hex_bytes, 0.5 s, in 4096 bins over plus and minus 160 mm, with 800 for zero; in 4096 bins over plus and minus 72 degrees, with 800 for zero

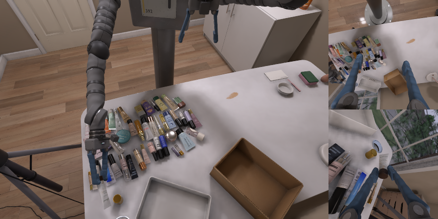R -268 725 190, 9 50 -86, -29 -81 -50, 27. L 129 405 645, 0 100 0, 100 0 -3, 124. Camera 818, -1 81 59, 100 2 0

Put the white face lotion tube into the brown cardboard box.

7E87538687FC7F4806FFF800800800800800800000
